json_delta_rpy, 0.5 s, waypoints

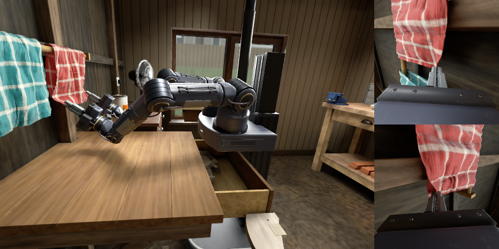R 768 -43 1033, 82 0 57, -57 0 82, 2. L 759 160 1015, 82 0 57, 57 0 -82, 2. Base. Camera 342 910 1156, -10 -95 -28, -100 9 4

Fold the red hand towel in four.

{"right": {"position": {"x": -33.8, "y": 0.2, "z": 10.6}, "rotation": {"roll": 0.0, "pitch": 5.1, "yaw": -0.4}, "grip": 0.00}, "left": {"position": {"x": -30.5, "y": -0.6, "z": 16.2}, "rotation": {"roll": 0.2, "pitch": 5.2, "yaw": 0.0}, "grip": 0.00}, "base": {"forward": 0.2, "left": -0.1, "turn_left": 0.0}}
